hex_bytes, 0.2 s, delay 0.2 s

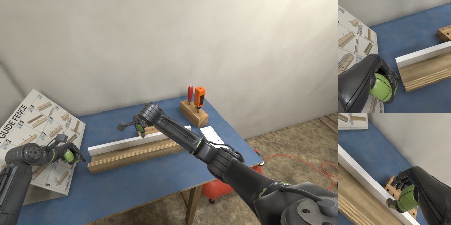R -132 540 524, 0 100 8, -49 -7 87, 32, tips 15 23 125, 21 71 126, 4 71 126, -12 71 122, -27 73 109. L -365 579 394, 44 90 3, 34 -13 -93, 0, tips 21 -44 80, 17 -47 124, 6 -44 75, -10 -40 66, -22 -38 59. Base. Camera 1447, 0 63 78, 100 0 0

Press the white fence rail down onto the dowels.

800800800800800800A9E82A82280280082F800800800800800800800800800800800800800800800800FFF800800800800800800800800800800800800800800800800800800
